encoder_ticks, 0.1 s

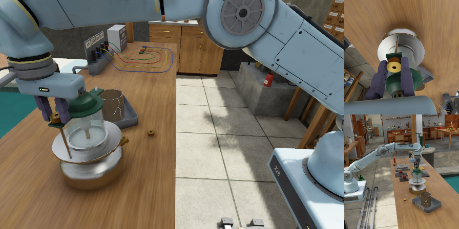R joints -1 56 3 42 -33 98 69, 745 21 233, 0 0 -100, 100 -10 0, 25. Torso joints 577. Base. Camera 504 343 460, -1 -84 -55, -100 -2 5
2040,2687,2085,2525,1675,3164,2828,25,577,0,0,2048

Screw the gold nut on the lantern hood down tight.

2026,2681,2025,2538,1727,3154,3108,15,577,0,0,2048
